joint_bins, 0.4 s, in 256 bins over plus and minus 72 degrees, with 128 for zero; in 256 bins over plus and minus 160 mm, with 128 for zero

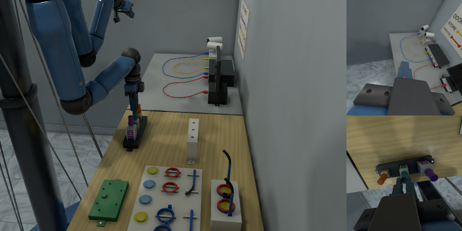R joints -51 1 105 0 -106 68, 308 62 138, 0 0 -100, -29 -96 0, 13. L joints 52 3 142 0 -90 0, 354 571 421, 49 65 -58, 80 -61 0, 0. Torso joints 807. Base. Camera 249 -1133 766, 16 85 -49, 98 -19 0

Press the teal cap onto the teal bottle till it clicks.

128 128 128 128 128 128 1 128 128 128 128 128 128 0 128 128 128 128
